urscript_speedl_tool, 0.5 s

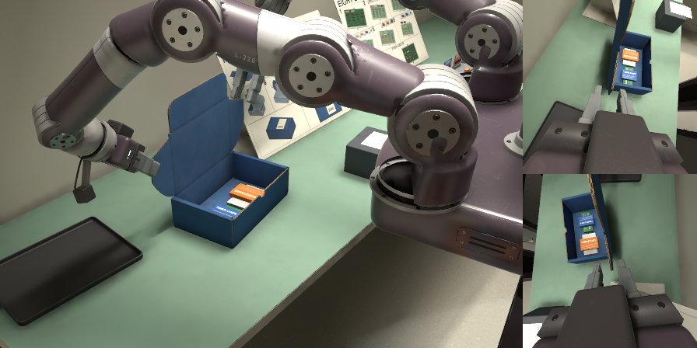R -38 511 1167, -28 82 -50, -87 0 50, 30. L -213 523 877, 38 70 61, 86 -2 -52, 30. Base. Camera 701, 0 52 85, 100 0 0

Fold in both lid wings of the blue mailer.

speedl(in_tool([0.000, 0.000, 0.040, 0.00, 0.00, 0.01]), a=5) # right
rq_move(173) # right
speedl(in_tool([0.000, -0.001, 0.042, 0.00, 0.00, 0.00]), a=5) # left
rq_move(173) # left
set_base([0.000, 0.000, 0.000])
